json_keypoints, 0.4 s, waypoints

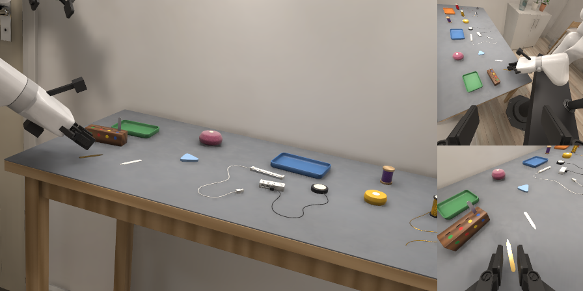R 380 -53 50, 79 3 -61, 0 -100 -4, 22. L 353 240 297, 11 -77 -63, -93 -30 21, 89. Camera 134 -1385 522, 38 86 -33, 92 -37 10
{"right": {"points": [285.1, -56.0, 123.7, 380.1, -31.9, 51.3, 380.1, -74.0, 49.5]}, "left": {"points": [340.6, 332.4, 373.2, 302.8, 223.8, 308.9, 404.1, 256.9, 285.9]}}

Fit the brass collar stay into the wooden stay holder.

{"right": {"points": [274.2, -75.5, 90.6, 371.2, -35.1, 29.1, 379.3, -76.4, 29.1]}}
